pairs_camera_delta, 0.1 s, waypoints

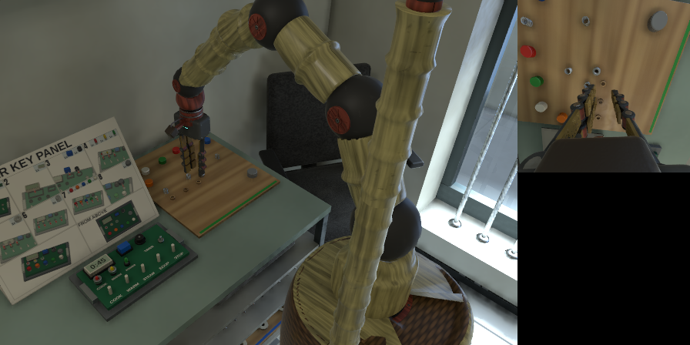R -186 -18 1389, -2 78 62, 84 36 -42, 30. Base. Camera 946, 2 -78 -63

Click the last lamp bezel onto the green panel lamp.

position x=+8 y=-12 z=+39 rotation rx=+0.2 ry=+7.7 rz=+6.2 | base forward=+0 left=+0 turn_left=+0.0
